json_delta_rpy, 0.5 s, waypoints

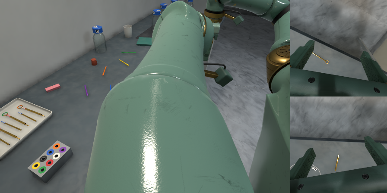R 323 -451 175, 1 -1 -100, -1 100 -1, 99. L 411 -21 198, 0 0 -100, 0 100 0, 93. Camera 403 254 517, 17 -74 -66, -97 -23 0

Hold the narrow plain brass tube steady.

{"right": {"position": {"x": 68.6, "y": 98.3, "z": -19.5}, "rotation": {"roll": -0.5, "pitch": 0.5, "yaw": 18.2}, "grip": 0.55}, "left": {"position": {"x": 27.7, "y": 9.8, "z": -7.3}, "rotation": {"roll": -12.2, "pitch": 6.1, "yaw": 30.9}, "grip": 0.45}}
